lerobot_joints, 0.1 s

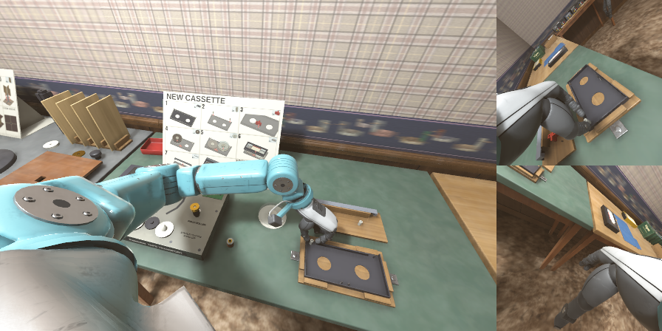R joints -35 42 29 144 40 -71 20, 302 -365 765, -13 0 -99, 99 0 -13, 96, tips 15 -12 123, 21 106 124, 4 106 125. L joints 50 42 -50 112 61 -65 -7, 482 126 780, -1 0 -100, -51 86 1, 5, tips 15 -32 124, 16 -61 125, 6 -44 74. Torso joints 214. Base. Head 44 41. Camera 168 59 1275, 54 52 -66, 70 -72 0
{"right_j1.pos": -35.0, "right_j2.pos": 41.8, "right_j3.pos": 28.7, "right_j4.pos": 143.9, "right_j5.pos": 39.6, "right_j6.pos": -71.3, "right_j7.pos": 20.2, "right_grip.pos": 100, "right_thumb_x.pos": 15.0, "right_thumb_y.pos": -12.0, "right_thumb_z.pos": 123.1, "right_index_x.pos": 21.2, "right_index_y.pos": 105.6, "right_index_z.pos": 124.3, "right_middle_x.pos": 4.0, "right_middle_y.pos": 106.3, "right_middle_z.pos": 125.3, "left_j1.pos": 50.1, "left_j2.pos": 42.4, "left_j3.pos": -50.4, "left_j4.pos": 111.9, "left_j5.pos": 60.7, "left_j6.pos": -65.1, "left_j7.pos": -7.3, "left_grip.pos": 5, "left_thumb_x.pos": 14.7, "left_thumb_y.pos": -32.4, "left_thumb_z.pos": 124.1, "left_index_x.pos": 15.6, "left_index_y.pos": -61.1, "left_index_z.pos": 125.2, "left_middle_x.pos": 6.4, "left_middle_y.pos": -43.8, "left_middle_z.pos": 73.9, "t1.pos": 214.2, "forward.pos": 0.0, "left.pos": 0.0, "turn_left.pos": 0.0, "pan.pos": 44.3, "tilt.pos": 41.4}

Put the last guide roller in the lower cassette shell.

{"right_j1.pos": -35.0, "right_j2.pos": 41.8, "right_j3.pos": 28.7, "right_j4.pos": 143.8, "right_j5.pos": 39.6, "right_j6.pos": -71.3, "right_j7.pos": 20.2, "right_grip.pos": 100, "right_thumb_x.pos": 15.0, "right_thumb_y.pos": -12.0, "right_thumb_z.pos": 123.1, "right_index_x.pos": 21.2, "right_index_y.pos": 105.6, "right_index_z.pos": 124.3, "right_middle_x.pos": 4.0, "right_middle_y.pos": 106.3, "right_middle_z.pos": 125.3, "left_j1.pos": 51.7, "left_j2.pos": 42.5, "left_j3.pos": -49.8, "left_j4.pos": 113.0, "left_j5.pos": 61.7, "left_j6.pos": -67.0, "left_j7.pos": -6.2, "left_grip.pos": 8, "left_thumb_x.pos": 14.7, "left_thumb_y.pos": -29.4, "left_thumb_z.pos": 124.1, "left_index_x.pos": 14.6, "left_index_y.pos": -64.1, "left_index_z.pos": 125.2, "left_middle_x.pos": 6.3, "left_middle_y.pos": -43.7, "left_middle_z.pos": 73.9, "t1.pos": 214.2, "forward.pos": -0.1, "left.pos": 0.1, "turn_left.pos": 0.0, "pan.pos": 44.2, "tilt.pos": 41.4}
